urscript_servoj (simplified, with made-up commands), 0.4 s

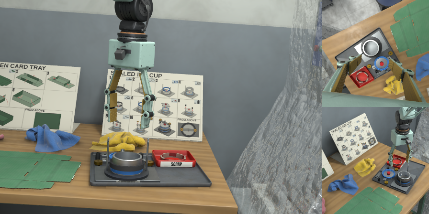R joints 38 42 91 0 46 -7, 697 -526 173, 1 0 -100, 52 85 0, 111. Torso joints 143. Camera -554 -596 451, 98 -2 -18, -1 -100 7
servoj([0.6685, 0.7409, 1.5818, 0.0022, 0.8097, -0.1174])
rq_move(94)
set_torso([0.143])

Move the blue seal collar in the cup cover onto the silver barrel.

servoj([0.6109, 0.8618, 1.4593, 0.0027, 0.8146, -0.0618])
